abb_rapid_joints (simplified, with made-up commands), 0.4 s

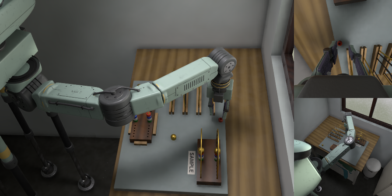R joints 6 101 -97 63 -77 89 -45, 805 285 69, -1 0 -100, -98 -20 0, 34. Torso joints 555. Base. Camera 1046 -574 1126, -36 57 -74, 90 43 -10
MoveAbsJ [5.6,101.2,-96.8,63.5,-76.7,89.1,-44.7], v10, fine, tool0;
g_MoveTo 33.8;
Set_torso [555.0];
Set_base [0.0,0.0,0.0];

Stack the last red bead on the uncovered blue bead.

MoveAbsJ [5.3,100.8,-97.0,62.8,-77.0,88.8,-45.3], v20, fine, tool0;
